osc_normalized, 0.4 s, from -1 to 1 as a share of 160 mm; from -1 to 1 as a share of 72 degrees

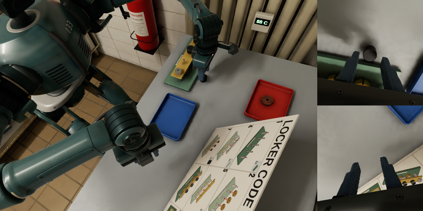R 487 -166 127, 0 0 -100, 61 79 0, 38. L 509 218 44, -1 0 -100, -4 -100 0, 40. Base. Camera 650 -254 655, -33 39 -86, 89 44 -14

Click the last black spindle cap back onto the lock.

[0.000, 0.000, 0.000, 0.000, 0.000, 0.000, 0.31, -0.001, 0.001, -0.148, 0.000, 0.000, 0.000, 0.28, 0.000, 0.000, 0.000]
